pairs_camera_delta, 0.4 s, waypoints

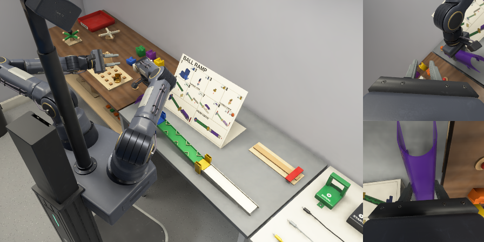R -140 -146 1822, 20 57 80, -64 -53 55, 54. L -330 -312 1707, 87 -18 46, 18 98 3, 30. Base. Camera 2015, -1 -71 -70

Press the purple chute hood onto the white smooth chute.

R: position x=-4 y=-13 z=-18 rotation rx=-0.1 ry=+0.0 rz=+0.0 grip=-10 | L: position x=+0 y=+0 z=+0 | base forward=+0 left=+0 turn_left=+0.0
